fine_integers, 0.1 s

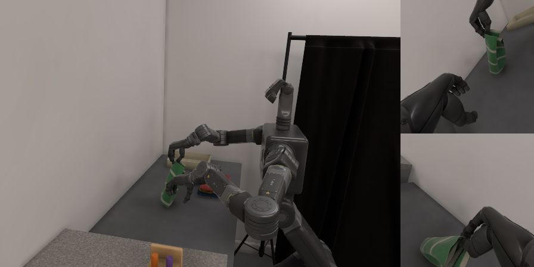R 518 -49 240, 26 3 -97, 96 11 26, 0, tips 15 26 123, 20 40 122, 6 41 122, -12 47 122, -28 49 110. L 414 213 193, 22 -13 -97, -84 48 -26, 52, tips 15 -13 124, 21 -81 125, 4 -81 125, -13 -81 122, -27 -83 109. Base. Camera 178 1270 760, 15 -96 -26, -98 -17 6
51797,-4897,24006,19609,22101,2907,0,1521,2628,12340,2026,3972,12156,590,4079,12212,-1220,4653,12193,-2786,4882,10953,41380,21293,19274,-14933,25912,-3361,5223,1491,-1334,12443,2077,-8058,12496,411,-8057,12506,-1251,-8104,12181,-2744,-8288,10925,0,0,0

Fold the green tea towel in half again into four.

52999,-7462,25149,19720,21888,2928,0,1823,5460,11246,1832,2839,11522,464,3718,11954,-1220,4647,12194,-2776,4879,10953,41360,21312,19281,-14927,25905,-3370,5220,1488,-1350,12474,2073,-8059,12498,407,-8065,12503,-1293,-8073,12192,-2733,-8235,10906,-3,2,-4
